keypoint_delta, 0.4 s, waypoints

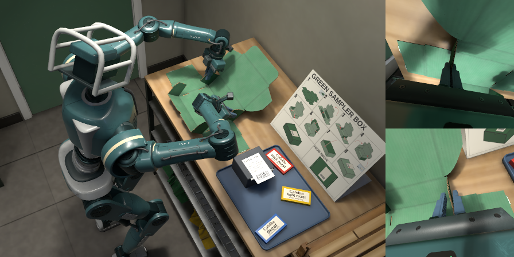R 205 1423 1112, 63 70 33, 45 1 -89, 16. L 107 1422 1315, -24 96 -12, 45 0 -89, 2. Base. Camera 1490, 2 81 59, 100 -3 0

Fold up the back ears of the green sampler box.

R451501471481512512499512476 L460501481549509529554509521 B500500500
